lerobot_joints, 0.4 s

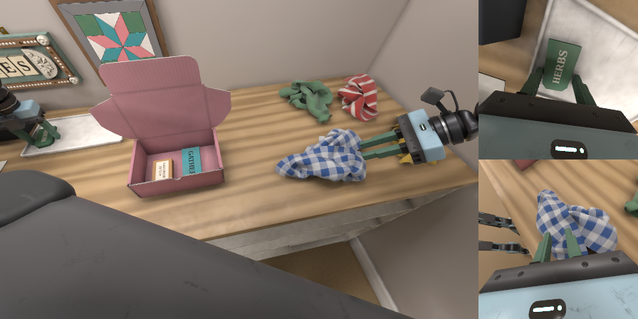R joints 105 49 -78 83 123 -70 -69, 564 -194 108, -5 71 -70, 100 8 1, 27. L joints 111 81 -100 50 99 -77 9, 379 765 18, -1 1 -100, 67 -75 -1, 58. Torso joints 393. Base. Head 18 54. Camera 188 23 467, 56 18 -81, 31 -95 0
{"right_j1.pos": 104.5, "right_j2.pos": 49.2, "right_j3.pos": -78.2, "right_j4.pos": 83.1, "right_j5.pos": 122.8, "right_j6.pos": -70.4, "right_j7.pos": -69.0, "right_grip.pos": 24, "left_j1.pos": 111.4, "left_j2.pos": 81.5, "left_j3.pos": -99.9, "left_j4.pos": 49.9, "left_j5.pos": 99.2, "left_j6.pos": -77.3, "left_j7.pos": 9.3, "left_grip.pos": 52, "t1.pos": 393.5, "forward.pos": 0.0, "left.pos": 0.0, "turn_left.pos": 0.0, "pan.pos": 18.1, "tilt.pos": 54.2}

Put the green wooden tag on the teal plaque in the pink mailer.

{"right_j1.pos": 104.5, "right_j2.pos": 49.2, "right_j3.pos": -78.2, "right_j4.pos": 83.1, "right_j5.pos": 122.8, "right_j6.pos": -70.4, "right_j7.pos": -69.0, "right_grip.pos": 24, "left_j1.pos": 111.4, "left_j2.pos": 81.5, "left_j3.pos": -99.9, "left_j4.pos": 49.8, "left_j5.pos": 99.2, "left_j6.pos": -77.3, "left_j7.pos": 9.2, "left_grip.pos": 49, "t1.pos": 393.5, "forward.pos": 0.0, "left.pos": 0.0, "turn_left.pos": 0.0, "pan.pos": 18.1, "tilt.pos": 54.2}
